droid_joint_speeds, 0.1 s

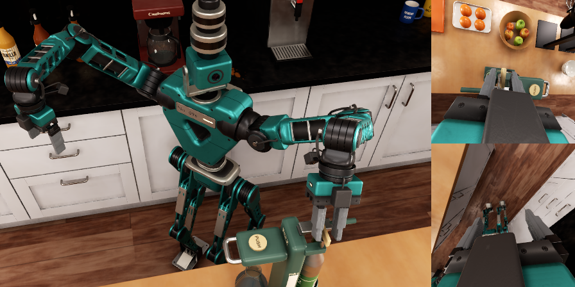R joints 143 27 -128 67 -46 102 -151, 483 -225 1274, 0 0 -100, 0 -100 0, 94. L joints 3 123 27 73 -74 98 -143, 385 541 1359, 42 22 -88, 64 -76 11, 32. Torso joints 228. Camera 893 601 2093, -58 -38 -72, -55 83 1

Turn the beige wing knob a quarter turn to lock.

[0.00, 0.00, 0.00, 0.01, 0.00, 0.00, 0.00, 0.00, 0.06, 0.03, 0.01, -0.02, -0.05, -0.04, -0.03, 0.54, 0.001]
